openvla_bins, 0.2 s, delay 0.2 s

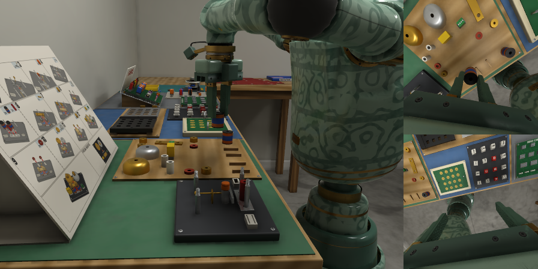R 92 -342 1093, -1 96 27, -6 -27 96, 110. L 39 -54 760, -2 96 27, 76 -17 63, 29. Base. Camera 266, 1 -96 -27

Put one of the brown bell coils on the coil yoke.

128 128 128 128 128 128 255 132 137 97 127 132 130 56 128 128 128
